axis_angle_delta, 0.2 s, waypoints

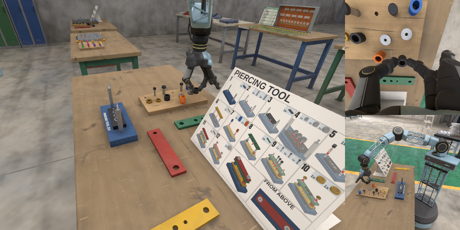R 714 -505 87, 0 0 -100, 49 -87 0, 19, tips 0 -23 176, 30 105 172, 0 19 178, -30 106 172. Base. Camera -144 -483 471, 84 9 -54, 11 -99 1

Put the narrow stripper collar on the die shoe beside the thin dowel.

position: -1.5 3.5 2.4; rotation: 0.70 0.71 0.10 0.3; gripper: 0.4; thumb: 0.0 0.7 -0.3; index: 0.0 0.1 -0.1; middle: 0.0 -1.2 -0.5; ring: 0.0 0.1 -0.1
base: 0.0 0.0 0.0
